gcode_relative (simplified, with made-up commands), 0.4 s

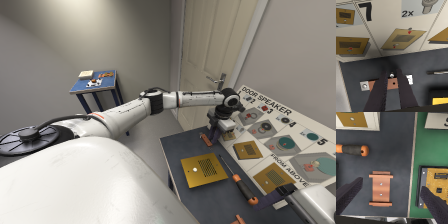R 325 -107 129, 0 0 -100, -51 -86 0, 128. L 561 181 26, 0 0 -100, -41 -91 0, 20. Base. Camera 128 63 514, 53 58 -62, 73 -68 0

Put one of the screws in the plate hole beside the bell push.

T1 G91 G1 X0.0 Y0.0 Z0.0 A0.0 B0.0 C0.0 S128.0
T2 G91 G1 X-0.1 Y0.0 Z2.8 A0.0 B0.0 C0.0 S0.0
